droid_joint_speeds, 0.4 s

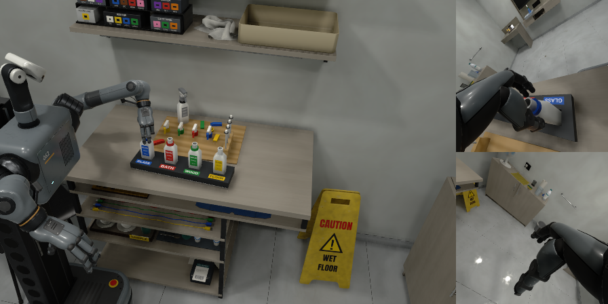R joints -32 78 67 135 92 -89 28, 391 -409 1210, 0 0 -100, 100 0 0, 96, tips 17 -13 122, 29 106 123, 6 107 125, -18 107 121. L joints -42 46 50 131 105 -93 -59, 275 436 979, 2 -2 -100, -48 88 -3, 60, tips 17 -8 124, 27 -85 124, 6 -85 125, -13 -40 67. Torso joints 679. Base. Camera 858 -987 2051, -11 79 -61, 99 16 4

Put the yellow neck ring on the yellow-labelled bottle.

[0.00, 0.01, 0.00, 0.00, 0.00, 0.00, 0.01, 0.00, 0.000, 0.000, 0.000, 0.000, 0.000, 0.000, 0.000, 0.000, 0.000, 0.000, 0.000, 0.000, 0.07, 0.17, 0.21, -0.09, 0.15, -0.05, 0.21, 0.37, 0.000, 0.000, 0.000, 0.000, 0.000, 0.000, 0.000, 0.000, 0.000, 0.000, 0.000, 0.000, -0.002, 0.000, 0.000, 0.000]
